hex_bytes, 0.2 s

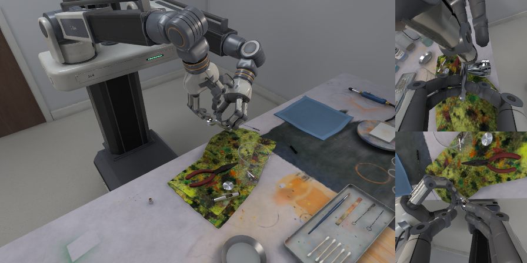R 22 385 586, 20 95 23, -82 29 -49, 14, tips 0 -16 145, 12 15 147, -12 14 147. L 62 445 577, -40 60 -69, -58 42 70, 5, tips 0 15 130, 12 -7 131, -12 -7 131. Camera 543, -2 62 78, 100 3 0

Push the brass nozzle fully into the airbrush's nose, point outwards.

7EF82A7BF800800800E988008008008007F37F8800800800800800800800800800FFF800800800800800800800800800
